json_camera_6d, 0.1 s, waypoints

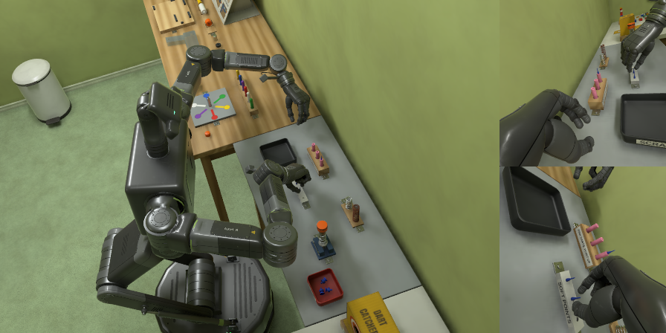R 176 72 1788, 39 66 64, 53 -73 43, 5, tips 15 33 124, 15 61 126, 6 44 74, -10 40 66, -21 39 59. L 178 -178 1942, 3 90 43, -70 -29 65, 20, tips 15 -30 124, 24 -65 126, 6 -64 125, -10 -40 66, -21 -39 60. Base. Camera 1466, -14 -63 -76
{"right": {"position": [0.176, 0.072, 1.788], "rotation": [-0.752, -0.172, 0.636, 0.528, -0.735, 0.426], "gripper": 0.005, "thumb": [0.015, 0.033, 0.124], "index": [0.015, 0.061, 0.126], "middle": [0.006, 0.044, 0.074], "ring": [-0.010, 0.040, 0.066], "little": [-0.021, 0.039, 0.059]}, "left": {"position": [0.178, -0.178, 1.942], "rotation": [-0.711, 0.326, -0.623, -0.702, -0.288, 0.651], "gripper": 0.020, "thumb": [0.015, -0.030, 0.124], "index": [0.024, -0.065, 0.126], "middle": [0.006, -0.064, 0.125], "ring": [-0.010, -0.040, 0.066], "little": [-0.021, -0.039, 0.060]}, "base": [0.000, 0.000, 0.000]}

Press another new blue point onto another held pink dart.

{"right": {"position": [0.177, 0.076, 1.792], "rotation": [-0.748, -0.171, 0.641, 0.533, -0.730, 0.428], "gripper": 0.005, "thumb": [0.015, 0.033, 0.124], "index": [0.015, 0.062, 0.126], "middle": [0.006, 0.044, 0.074], "ring": [-0.010, 0.040, 0.065], "little": [-0.021, 0.039, 0.060]}, "left": {"position": [0.178, -0.178, 1.941], "rotation": [-0.711, 0.326, -0.623, -0.702, -0.288, 0.651], "gripper": 0.020, "thumb": [0.014, -0.030, 0.124], "index": [0.024, -0.064, 0.125], "middle": [0.006, -0.064, 0.125], "ring": [-0.010, -0.040, 0.066], "little": [-0.021, -0.039, 0.060]}, "base": [0.000, 0.000, 0.000]}
